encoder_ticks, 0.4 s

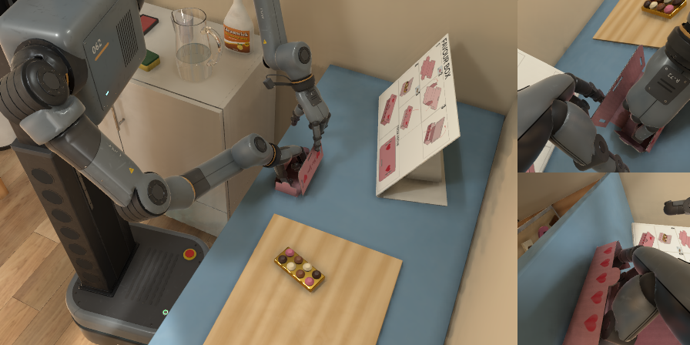R joints 37 11 -82 68 -10 -30 27, 512 154 6, 49 -7 -87, 28 96 8, 28, tips 17 16 108, 27 77 109, 6 44 75, -13 40 66. L joints 84 72 -130 109 18 -12 80, 517 223 112, -8 6 -100, -82 56 10, 62, tips 17 7 123, 28 -99 125, 6 -44 75, -13 -40 66. Torso joints 737. Base. Camera 658 -809 1136, -17 63 -76, 96 26 0
2463,2167,1117,2826,1934,1701,2355,28,17,16,108,27,77,109,6,44,75,-13,40,66,2999,2867,573,3290,2249,1914,2953,62,17,7,123,28,-99,125,6,-44,75,-13,-40,66,737,0,0,2048

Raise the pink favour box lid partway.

2465,2162,1113,2812,1937,1702,2354,29,17,15,108,27,80,111,6,44,75,-13,40,66,2990,2919,571,3350,2223,1893,2944,62,17,7,123,28,-99,125,6,-44,75,-13,-40,67,736,0,0,2048
